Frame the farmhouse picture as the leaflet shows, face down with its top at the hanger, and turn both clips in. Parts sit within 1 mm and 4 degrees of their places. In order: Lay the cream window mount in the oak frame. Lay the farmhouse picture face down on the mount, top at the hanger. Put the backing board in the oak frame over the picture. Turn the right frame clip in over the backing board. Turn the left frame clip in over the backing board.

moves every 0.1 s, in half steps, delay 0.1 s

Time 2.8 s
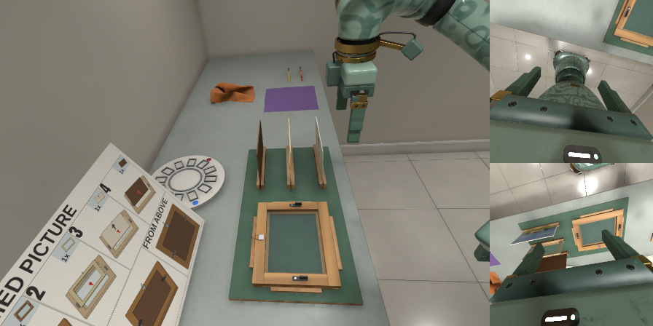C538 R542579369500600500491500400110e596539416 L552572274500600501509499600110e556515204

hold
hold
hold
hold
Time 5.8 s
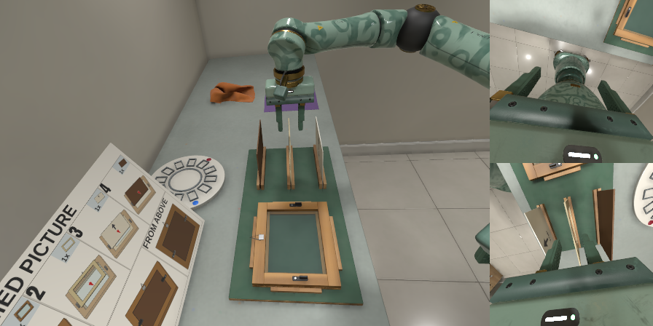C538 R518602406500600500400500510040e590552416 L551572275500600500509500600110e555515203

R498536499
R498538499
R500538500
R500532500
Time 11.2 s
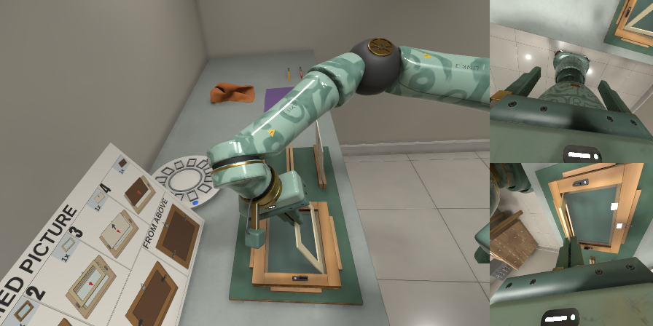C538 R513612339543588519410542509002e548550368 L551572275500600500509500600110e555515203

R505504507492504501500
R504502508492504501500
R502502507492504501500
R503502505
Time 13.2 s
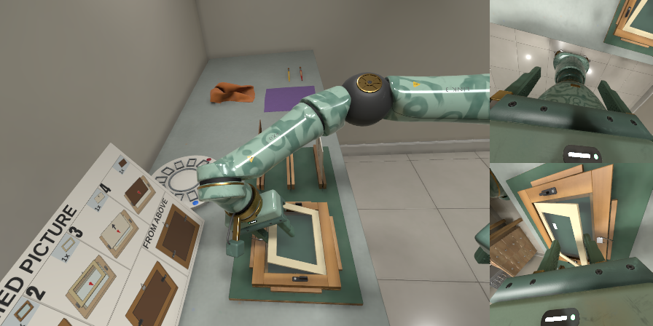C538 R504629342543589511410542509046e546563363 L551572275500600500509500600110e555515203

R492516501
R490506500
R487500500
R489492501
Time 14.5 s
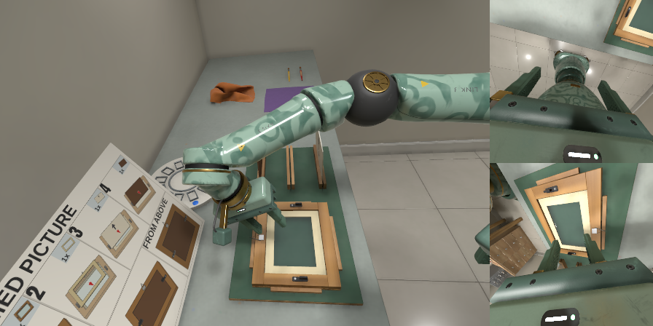C538 R500619342543590511410542508046e545559357 L551572275500600500509500600110e555515203

R519462528498500506500
R528442545497502510500
R537434557496502515500e545452607
R545436566495502516500e558460614
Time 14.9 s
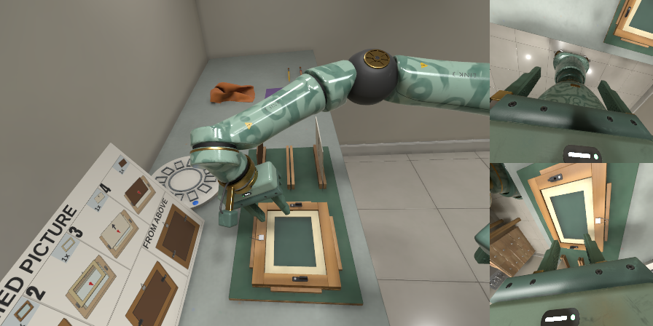C538 R503613348539592510408538508046e548552369 L551572275500600500509500600110e555515203

R549446574495502516500
R552462582496502518500
R556478585496502518497
R558492589496502515500
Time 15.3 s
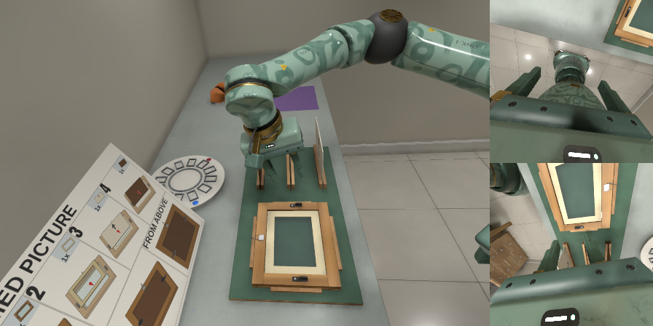C538 R513602363526596507404526508046e562545393 L551572275500600500509500600110e555515203

R558498589496502515500
R558502589496502515500
R558502589496502518500
R558502589496500518500
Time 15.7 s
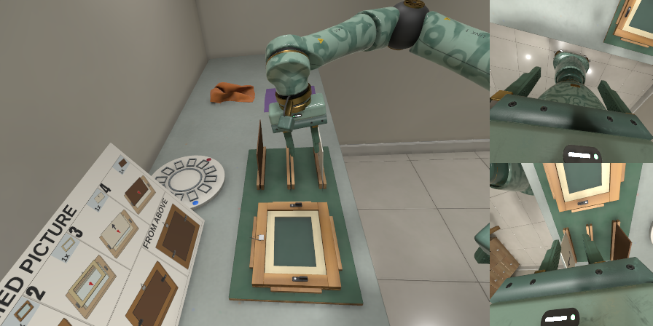C538 R524601381515599503401514509043e582547411 L551572275500600500509500600110e555515203

R557502586498500516497
R549502574497502513500
R538502558498502509500
R521500535499500504500
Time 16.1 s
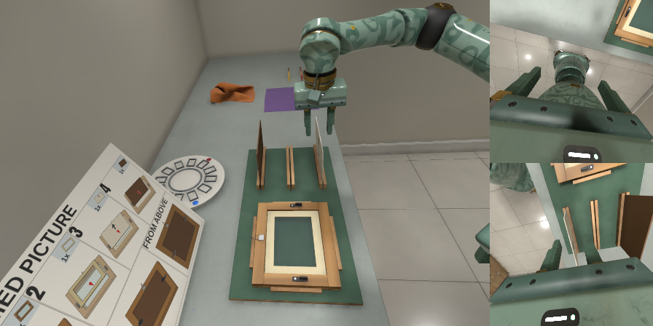C538 R536602399502600500400502510040e603554421 L552572275500600500509500600110e555515203

R509500512
hold
hold
R500512500
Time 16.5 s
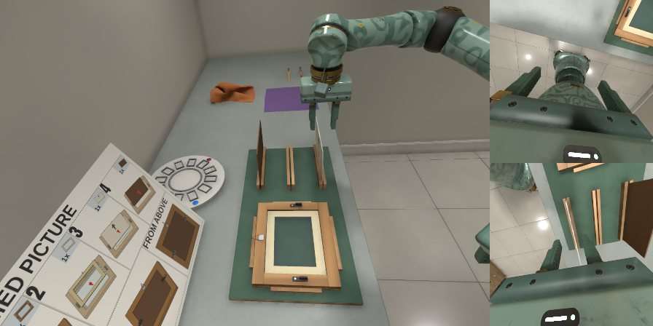C538 R538602403500600500400500510040e608556422 L551572275500600500509500600110e555515203

R502526501
R503536500
R501536498
R501536498
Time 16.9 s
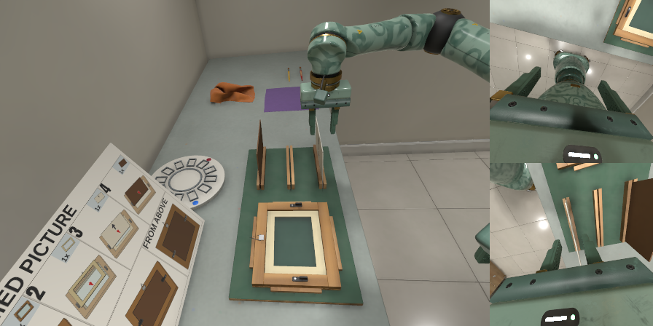C538 R538607403500600500400500510040e608557423 L551572275500600500509500600110e555515203

R500530500
R502518501
hold
hold
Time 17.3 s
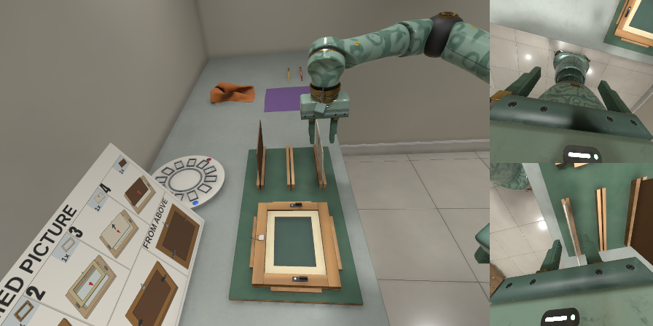C538 R538613403500600500400500510040e608559423 L551572275500600500509500600110e555515203

R501498498500500500461
hold
hold
hold
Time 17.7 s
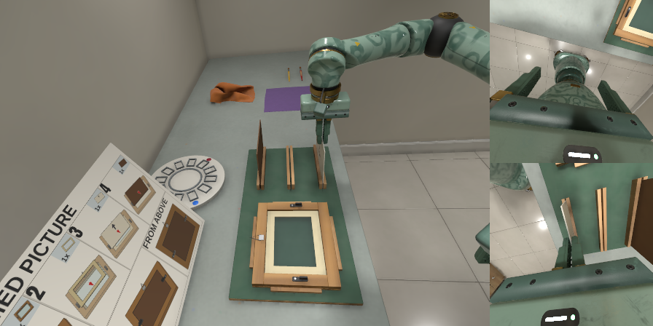C538 R538613403500600500400500510001e608559423 L551572275500600500509500600110e555515203

hold
hold
R500476500
R500454497500502500500
R496440492500512500500
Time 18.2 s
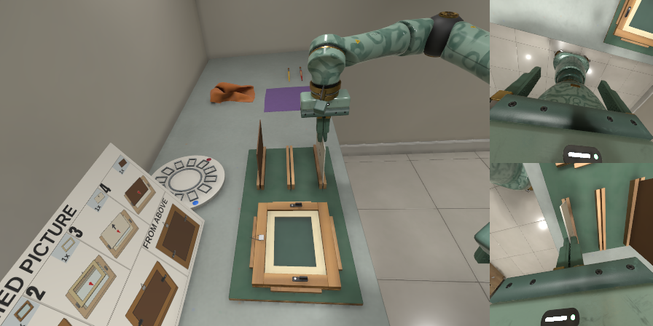C538 R538610403500600500400500510001e608559423 L551572275500600500509500600110e555515203

R493440487500526500500
R485454473500548500500
R480474461500564500500
R476490456500574500500
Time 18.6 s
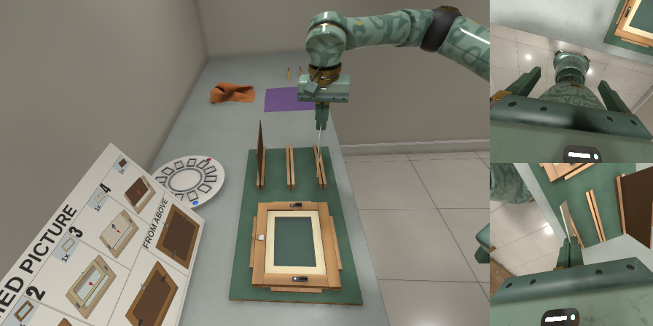C538 R536599399500600500406500535001e605555422 L551572275500600500509500600110e555515203

R476496456502578501500
R476496456500580500500
R476496456500580500500e461490487
R476496453500582500500e461490485
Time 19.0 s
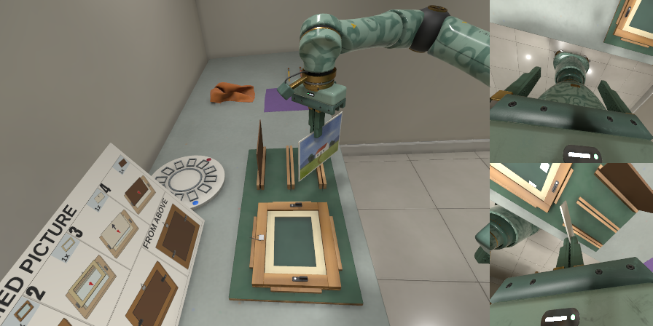C538 R531598390500600500439500580001e598554419 L551572275500600500509500600110e555515203

R476498453502582501500e462494483
R475498455502582501500
R475496457500580500500
R479500458505580494500
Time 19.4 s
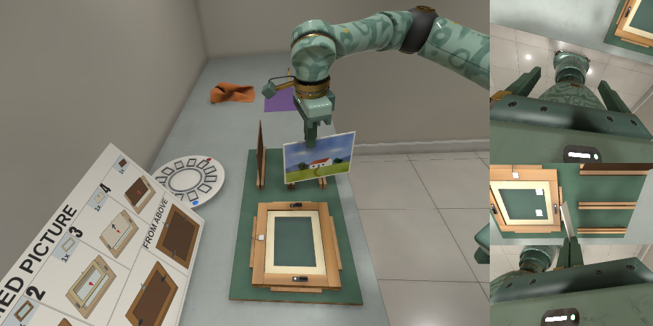C538 R525598380501600500494500600001e589552416 L551572275500600500509500600110e555515203

R484504462510578487500
R486506463512576481500
R487508464513576480500
R487508464513576480500
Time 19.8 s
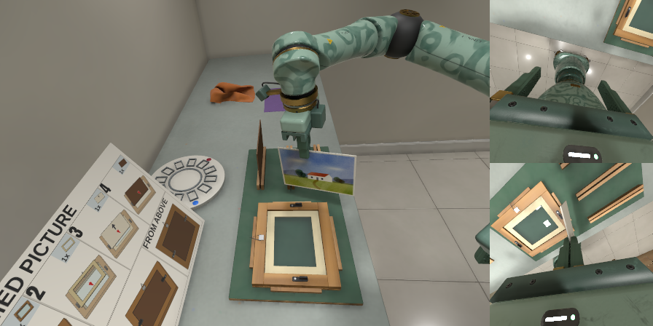C538 R522599372512599504548490587001e578552409 L551572275500600500509500600110e555515203

R487506464512576481500
R487506462512576481500
R485506460513576480500
R485506460512576479500
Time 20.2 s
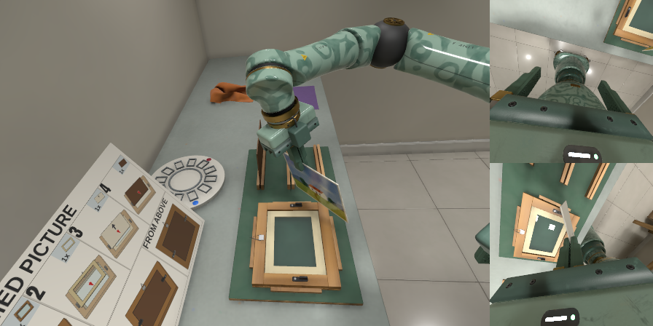C538 R519601364529596502584474547001e567552401 L551572275500600500509500600110e555515203

R485508460512572481500
R485516460510564485500
R484522459508552486500
R484530465506530492500
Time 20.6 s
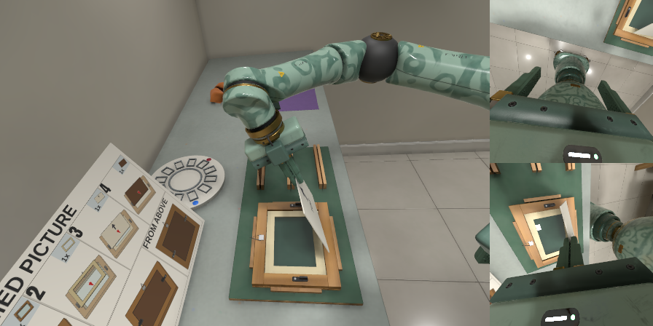C538 R515603356540591491592460499001e560556393 L551572275500600500509500600110e555515203

R487530472
R494518485499502502500
R498506496
R500500500
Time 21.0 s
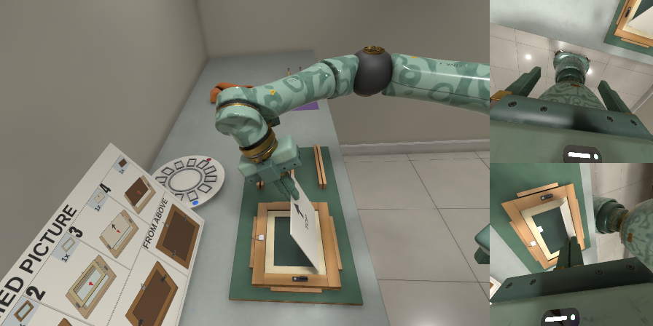C538 R513608351541590489590458490001e556561388 L551572275500600500509500600110e555515203

hold
hold
R503506502
R505514507
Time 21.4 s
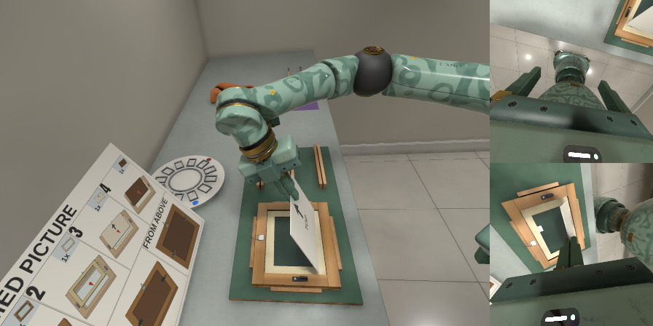C538 R513609351541591489590458491001e556561388 L551572275500600500509500600110e555515203

R509516507
R509512507
R509506507
R505502507
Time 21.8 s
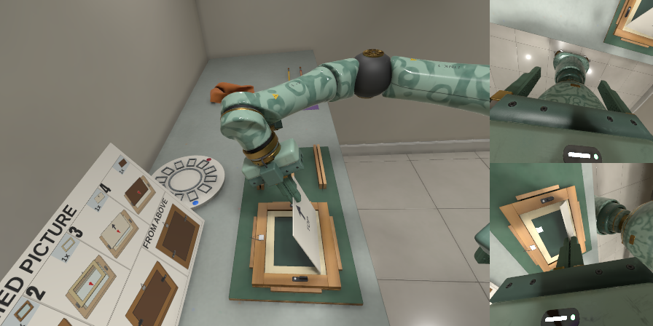C538 R514612353541591489590458491001e557563390 L551572275500600500509500600110e555515203

R503500502503498500500
R503502500506498499500
R504502495506498499500
R502502494506496499500
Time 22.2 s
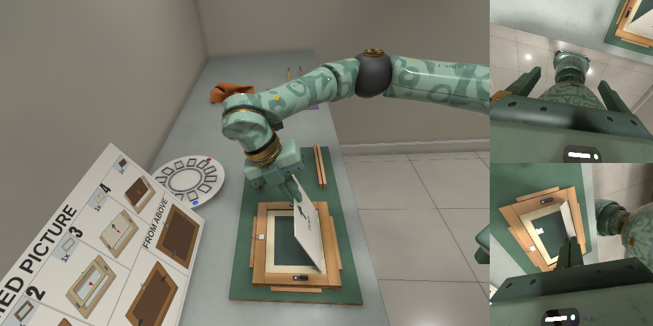C538 R515612353541591491590458491001e557563390 L551572275500600500509500600110e555515203

R502502494506496499500
R502502494506498499500
R505500497
R507498498500500500540
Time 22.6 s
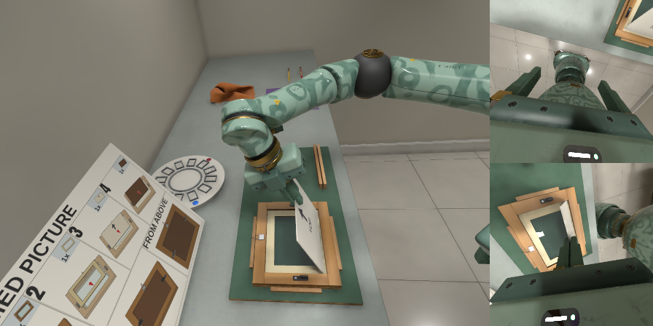C538 R515613352542591495590458491001e556563389 L551572275500600500509500600110e555515203

R506500499500500500540
R501500498500500500540
hold
hold
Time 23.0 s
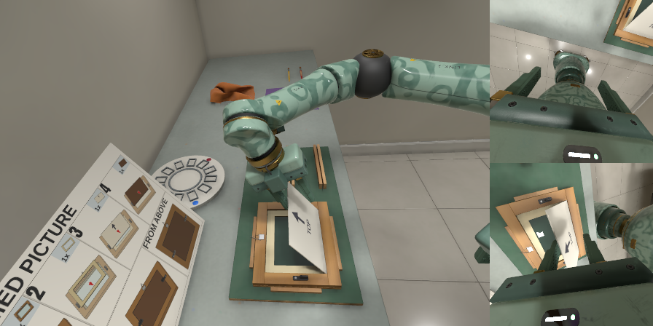C538 R516613351542591495590458491046e556563389 L551572275500600500509500600110e555515203

R502498501
R500500500
R489508501
R478520503
R472528503
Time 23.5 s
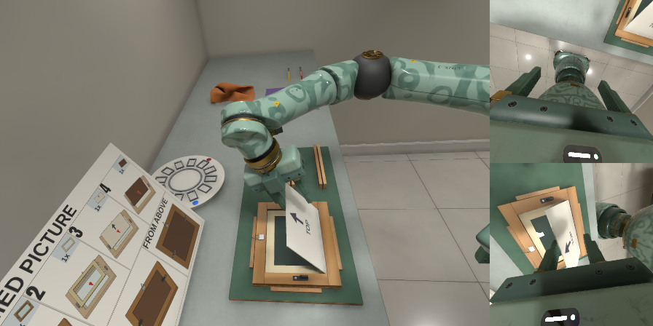C538 R514614352542591495590458491046e556563388 L551572275500600500509500600110e555515203

R469534504
R472536503
R478540503
R480542502
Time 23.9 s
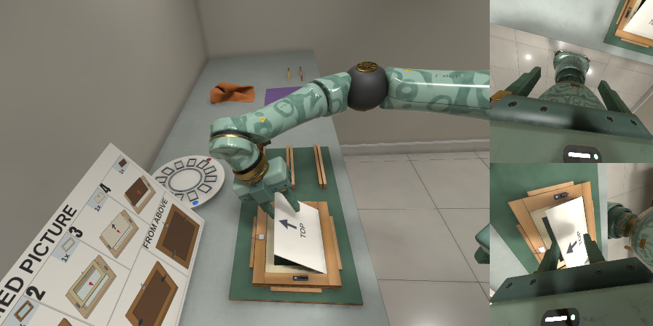C538 R508622352542591495590458491046e552566382 L551572275500600500509500600110e555515203

R483542502
R489534501
R492526501
R492514501
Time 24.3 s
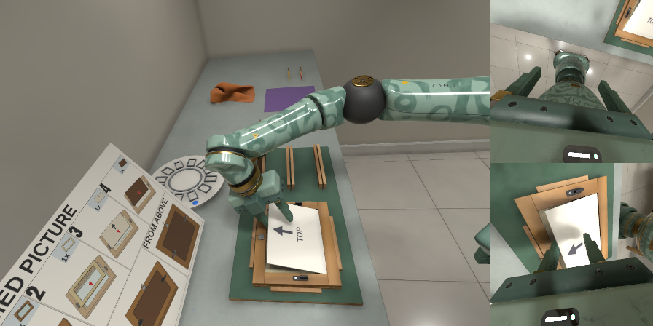C538 R504630353542591495590458491046e550571377 L551572275500600500509500600110e555515203

R490506500
R489500501
R487494500
R492470501
